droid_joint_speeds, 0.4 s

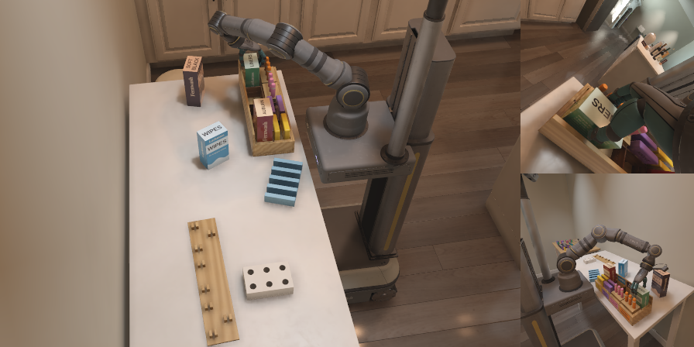R joints 10 51 -46 75 5 90 127, 335 -321 130, -1 0 -100, -100 0 1, 47, tips 14 7 105, 18 66 105, 3 67 105. Torso joints 576. Base. Camera 529 1254 1373, -9 -64 -76, -99 14 1

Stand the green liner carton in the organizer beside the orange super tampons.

[0.00, 0.01, 0.00, 0.00, 0.00, -0.01, 0.00, 0.45, -0.003, -0.030, 0.002, 0.001, 0.021, 0.003, 0.000, 0.008, 0.001, 0.000, 0.000, 0.000, 0.000]
